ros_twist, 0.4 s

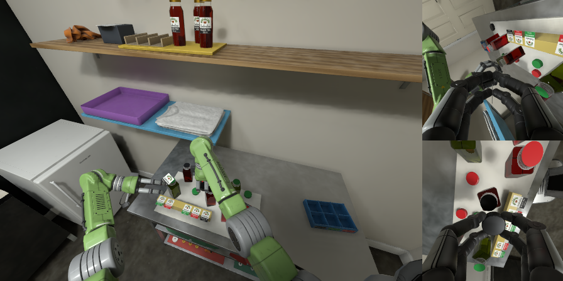R 551 23 184, 0 1 -100, -100 8 0, 24, tips 19 -18 146, 18 22 146, -18 20 146, -18 -16 146. L 503 202 245, 6 -94 -32, 49 31 -81, 0, tips 18 6 146, 18 -7 146, -18 -7 146, -18 7 146. Base. Camera 119 0 833, 76 -2 -65, -3 -100 0

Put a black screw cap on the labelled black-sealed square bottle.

right_twist: {linear: {x: -0.001, y: -0.028, z: 0.007}, angular: {x: 0.01, y: 0.00, z: 0.67}}
right_gripper: {position: 0.009}
right_thumb: {thumb_x: 0.000, thumb_y: 0.000, thumb_z: 0.000}
right_index: {index_x: 0.000, index_y: 0.000, index_z: 0.000}
right_middle: {middle_x: 0.000, middle_y: 0.000, middle_z: 0.000}
right_ring: {ring_x: 0.000, ring_y: 0.000, ring_z: 0.000}
left_twist: {linear: {x: 0.006, y: 0.006, z: 0.030}, angular: {x: 0.07, y: -0.12, z: -0.07}}
left_gripper: {position: 0.000}
left_thumb: {thumb_x: 0.000, thumb_y: 0.000, thumb_z: 0.000}
left_index: {index_x: 0.000, index_y: 0.000, index_z: 0.000}
left_middle: {middle_x: 0.000, middle_y: 0.000, middle_z: 0.000}
left_ring: {ring_x: 0.000, ring_y: 0.000, ring_z: 0.000}
cmd_vel: {linear: {x: 0.000, y: 0.000}, angular: {z: 0.000}}
